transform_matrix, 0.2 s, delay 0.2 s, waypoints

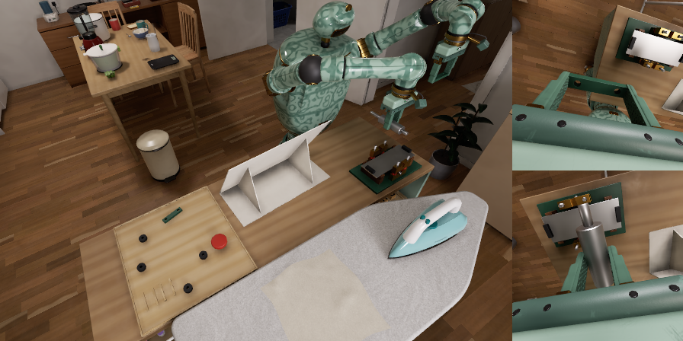R 556 -54 248, -1 0 -100, 3 -100 0, 31. L 518 203 333, 0 0 -100, 4 -100 0, 79. Base. Camera 1049 -842 889, -62 31 -72, 50 86 -6
right matrix: 1.000 0.027 -0.006 0.556 0.027 -1.000 0.002 -0.054 -0.005 -0.002 -1.000 0.248; gripper: 0.031
left matrix: 0.999 0.037 -0.003 0.518 0.037 -0.999 -0.004 0.203 -0.003 0.004 -1.000 0.333; gripper: 0.079
base: 0.000 0.000 0.000

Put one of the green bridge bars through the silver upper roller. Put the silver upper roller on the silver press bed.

right matrix: 0.999 0.035 -0.004 0.565 0.035 -0.999 0.001 -0.024 -0.004 -0.001 -1.000 0.203; gripper: 0.000
left matrix: 0.999 0.037 -0.003 0.517 0.037 -0.999 -0.004 0.203 -0.003 0.004 -1.000 0.333; gripper: 0.069
